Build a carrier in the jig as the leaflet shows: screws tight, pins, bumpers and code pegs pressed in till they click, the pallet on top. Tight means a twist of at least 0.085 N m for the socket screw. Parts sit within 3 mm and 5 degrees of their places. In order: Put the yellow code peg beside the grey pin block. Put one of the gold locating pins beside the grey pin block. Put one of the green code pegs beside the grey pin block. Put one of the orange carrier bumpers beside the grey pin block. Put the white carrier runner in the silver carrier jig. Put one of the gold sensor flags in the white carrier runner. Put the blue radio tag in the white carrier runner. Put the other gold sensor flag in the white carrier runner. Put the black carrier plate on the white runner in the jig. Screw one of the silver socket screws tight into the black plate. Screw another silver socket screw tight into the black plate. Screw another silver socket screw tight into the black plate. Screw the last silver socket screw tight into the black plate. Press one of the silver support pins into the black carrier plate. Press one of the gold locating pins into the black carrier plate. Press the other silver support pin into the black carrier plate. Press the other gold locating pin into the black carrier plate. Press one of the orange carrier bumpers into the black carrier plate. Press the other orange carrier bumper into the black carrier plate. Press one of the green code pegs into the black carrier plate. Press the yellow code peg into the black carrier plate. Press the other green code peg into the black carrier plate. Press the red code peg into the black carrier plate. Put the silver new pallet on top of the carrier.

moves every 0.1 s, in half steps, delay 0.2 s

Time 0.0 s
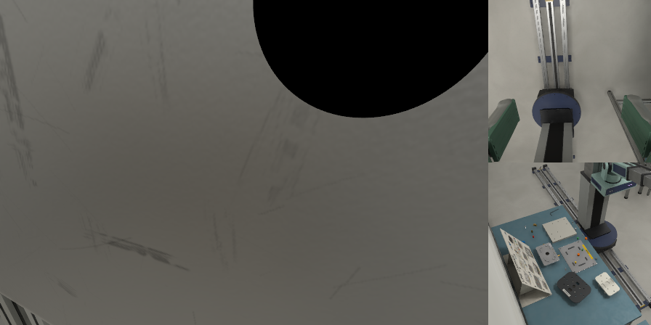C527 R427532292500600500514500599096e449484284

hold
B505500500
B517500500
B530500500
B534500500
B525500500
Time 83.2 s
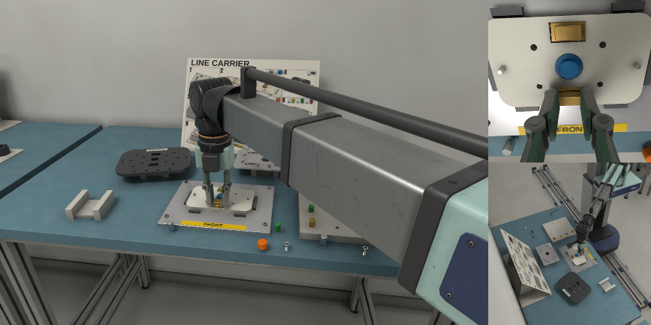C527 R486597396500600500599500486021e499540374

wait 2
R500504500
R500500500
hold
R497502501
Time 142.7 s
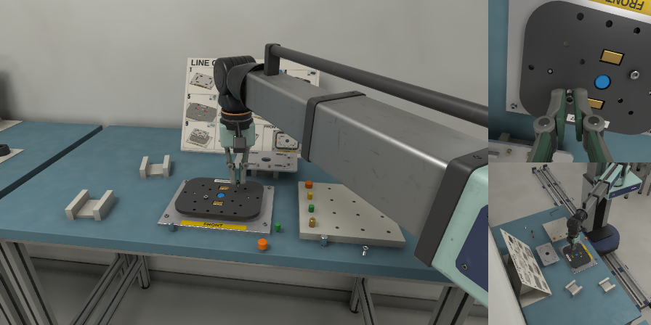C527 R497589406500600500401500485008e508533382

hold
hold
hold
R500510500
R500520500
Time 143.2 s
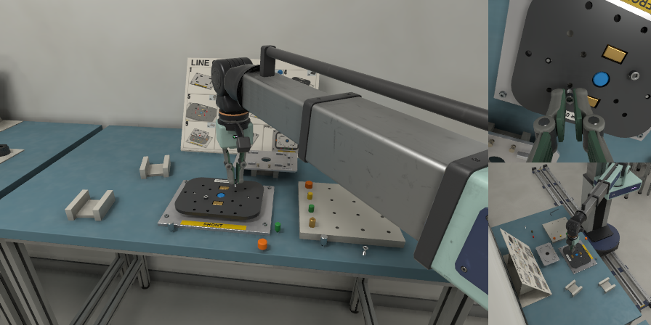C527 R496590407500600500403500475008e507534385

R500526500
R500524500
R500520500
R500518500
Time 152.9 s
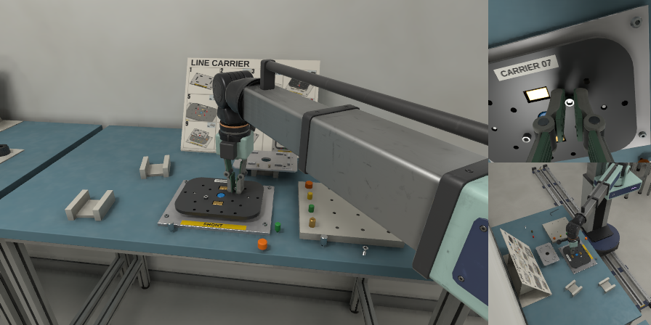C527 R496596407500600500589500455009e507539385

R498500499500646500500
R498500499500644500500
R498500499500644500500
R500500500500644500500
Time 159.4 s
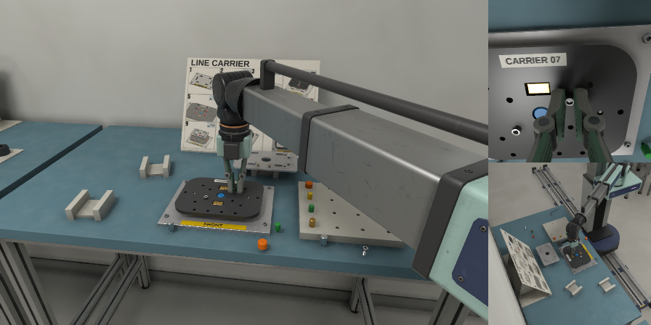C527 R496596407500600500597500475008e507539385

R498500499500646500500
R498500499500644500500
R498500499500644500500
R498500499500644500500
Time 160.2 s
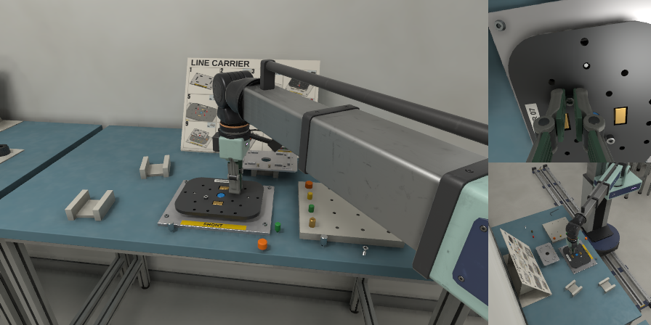C527 R496596407500600500465500406008e507539385

R498500499500554500500
hold
hold
hold
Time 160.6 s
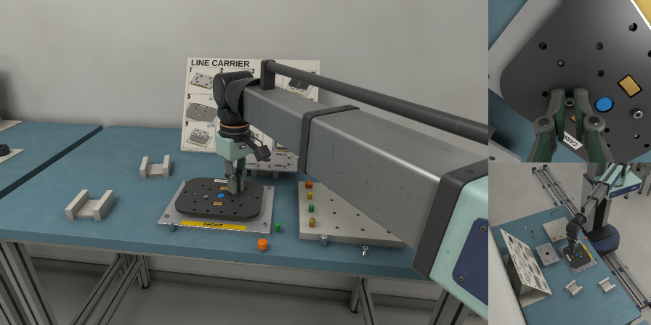C527 R496596407500600500422500437008e507539385

hold
R500500500500498500514
R500500500500488500509
R500500500500450500500
R500500500500406500500
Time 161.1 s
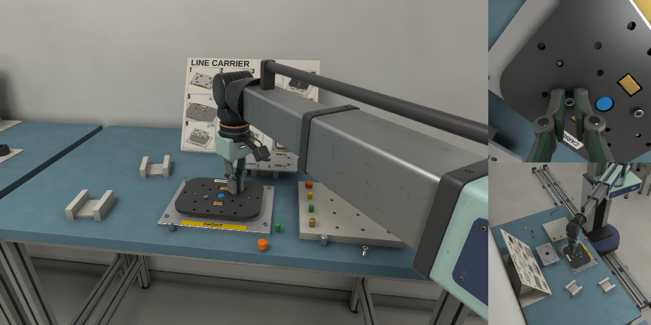C527 R496596407500600500422500438009e507539385

R500500500500374500500
R500500500500360500500
R500500500500356500500
R500500500500356500500
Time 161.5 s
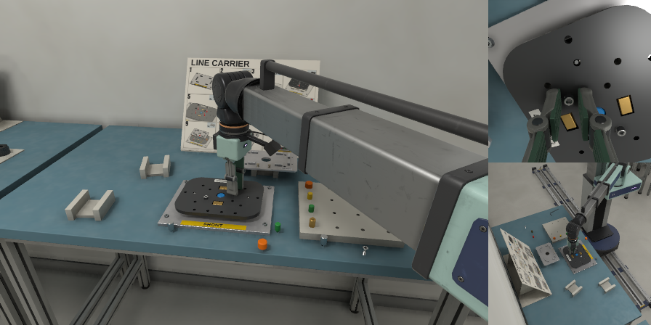C527 R496596407500600500463500407017e507539385

R500500500500356500500
R500500500500356500500
R500500500500354500500
R500500500500354500500
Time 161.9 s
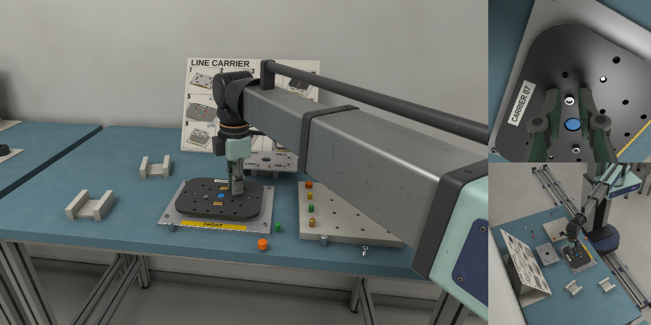C527 R496596407500600500534500406017e507539384

R500500500500354500500
R500500500500356500500
R500500500500356500500
R500500500500356500500
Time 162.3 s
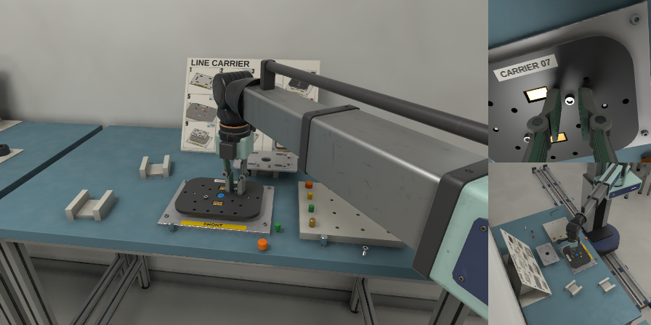C527 R496596407500600500596500472017e507539384

R500500500500354500500
R500500500500354500500
R500500500500354500500
R500500500501354498500
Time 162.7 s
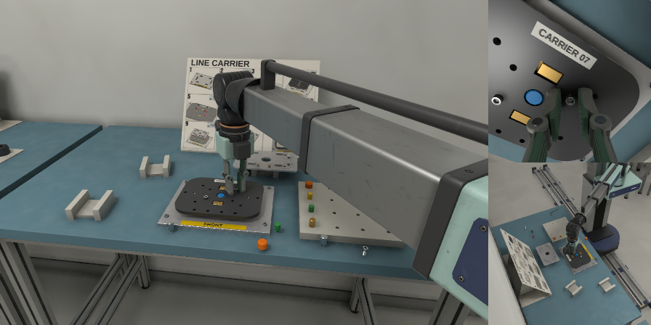C527 R496596407500600500590500543017e507539385

R500500500501356498500
R500500500500356500500
R500500500500356500500
R500500500500354500500
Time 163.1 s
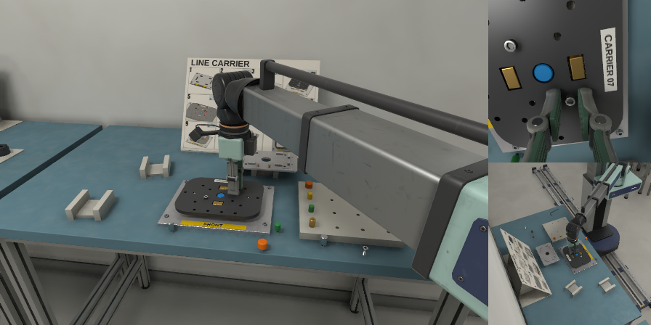C527 R496596407500600500518500598017e507539385

R500500500500354500500
R500500500500354500500
R500500500500356500500
R500500500500356500500
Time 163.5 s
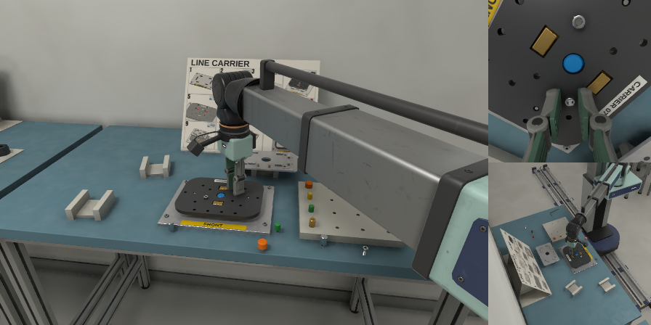C527 R496596407500600500439500579017e507539385

R500500500500354500500
R500500500500362500483
R500500500500402500500
R500500500500458500500
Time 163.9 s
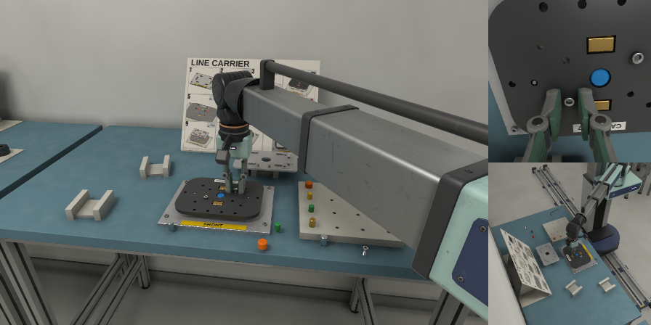C527 R496596407500600500402500519017e507539385

R500500500500530500500
R500500500500588500500
R500500500500626500500
R500500500500640500500
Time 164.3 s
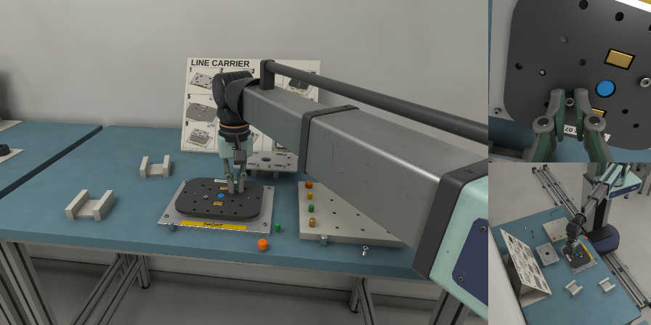C527 R496596407500600500401500489009e507539385

R500500500500644500500
R500500500500646500500
R500500500500646500500
R500500500500646500500
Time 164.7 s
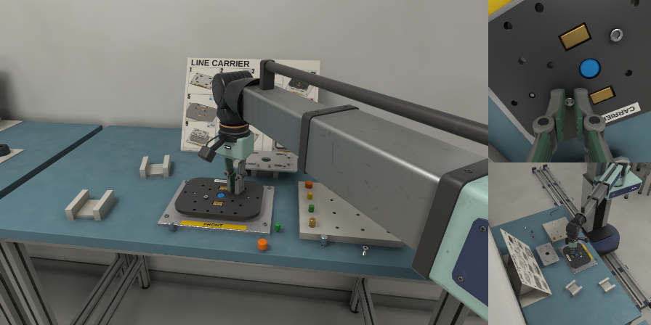C527 R496596407500600500422500563009e507539385

R500500500500644500500
R500498500500644500500
R500498500500644500500
R501498498500646500500
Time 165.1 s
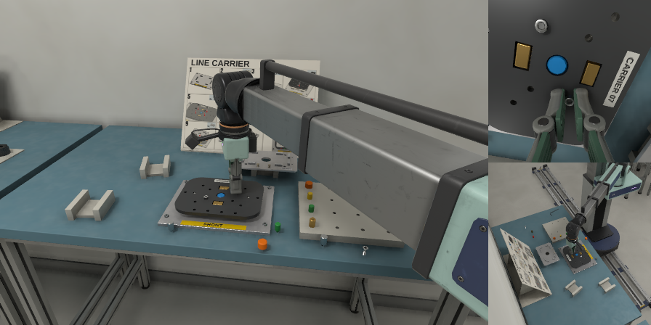C527 R496596407500600500485500599009e507539385

R501498498500646500500
R501498498500646500500
R501498498500646500500
R501498498500644500500
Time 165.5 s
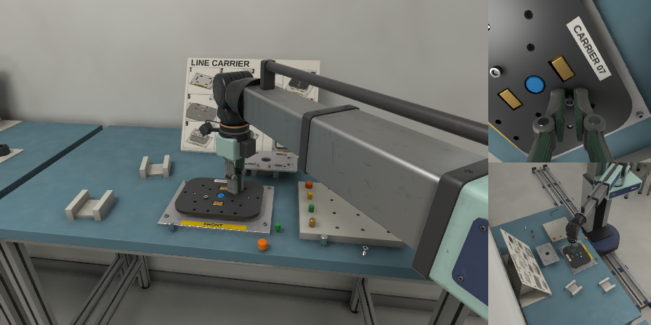C527 R496596407500600500571500571009e507539385

R501498498500644500500
R501498498500644500500
R501498498500646500500
R498498499500646500500
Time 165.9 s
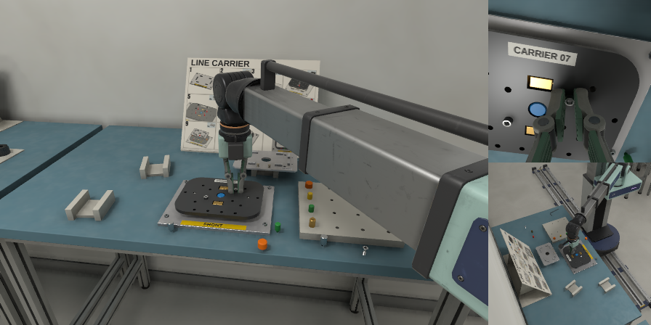C527 R496596407500600500600500495009e507539385

R498498499500646500500
R498498499500644500500
R498498499500644500500
R498498499500646500500
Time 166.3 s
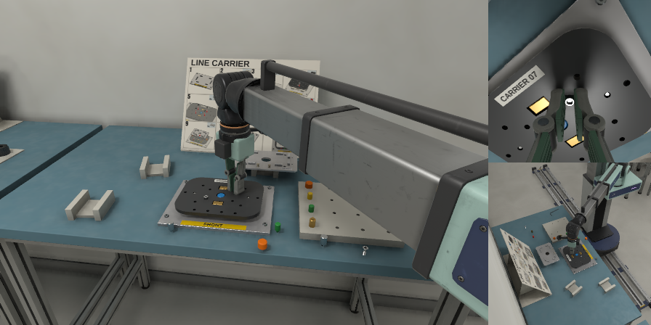C527 R496596407500600500563500423009e507539385

R498498499500646500500
R498498499500646500500
R498498499500644500500
R500498500500638500500
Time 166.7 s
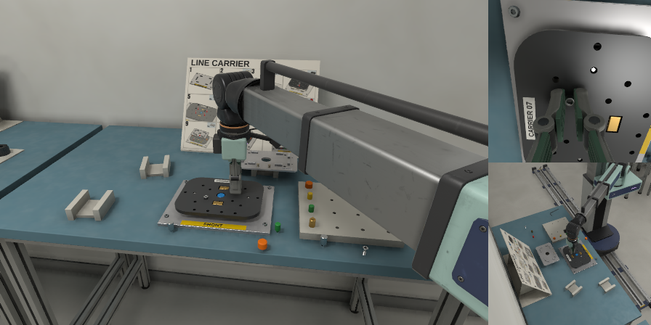C527 R496596407500600500485500401009e507539385

R500498500500598500500
R500498500500554500500
hold
hold
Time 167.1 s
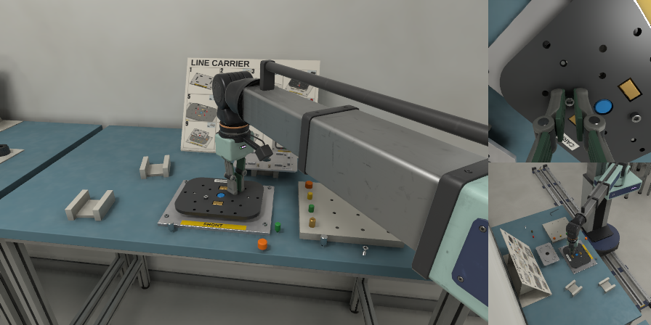C527 R496596407500600500425500434009e507539385

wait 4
R500496500
hold
hold
R500496500500498500515
R500496500500490500508
R500496500500454500500
R500498500500412500500
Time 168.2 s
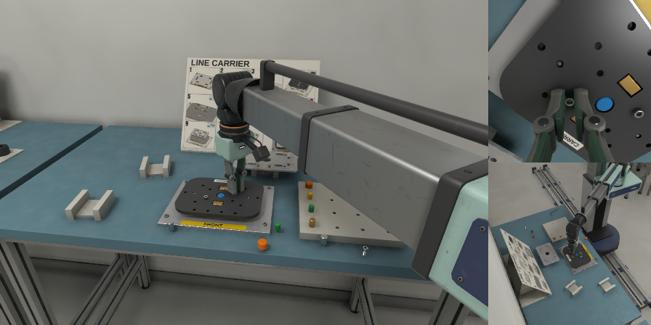C527 R496596407500600500422500438009e507539385

R500500500500382500500
R500500500500368500500
R500500500500364500500
R500500500500364500500
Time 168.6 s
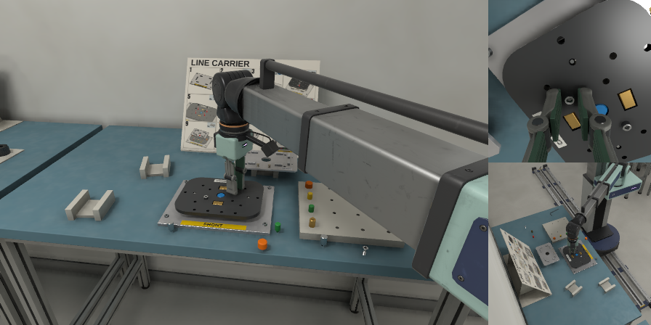C527 R496596407500600500452500412017e507539385

R500500500500364500500
R500500500500364500500
R500500500500364500500
R500500500498364499500
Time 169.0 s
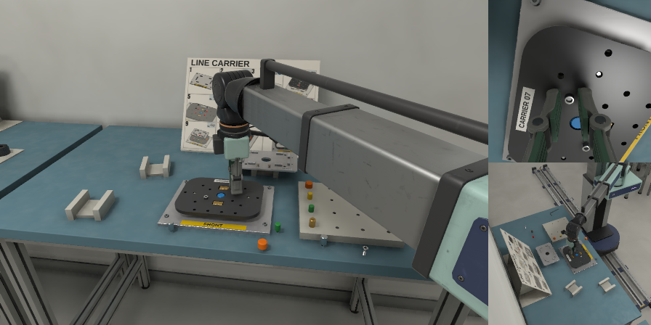C527 R496596407500600500518500402017e507539384

R500500500498364499500
R500500500500364500500
R500500500500364500500
R500500500500364500500
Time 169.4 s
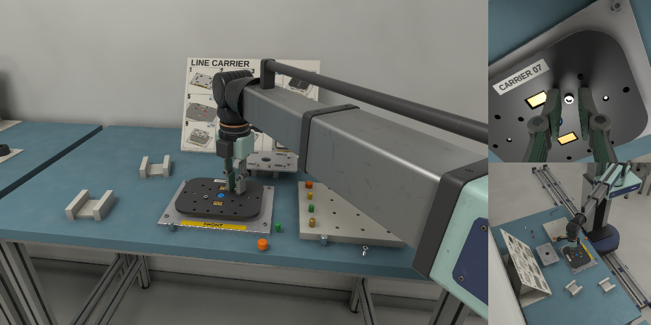C527 R496596407500600500582500443017e507539385

R500500500500364500500
R500500500500362500500
R500500500500362500500
R500500500500364500500
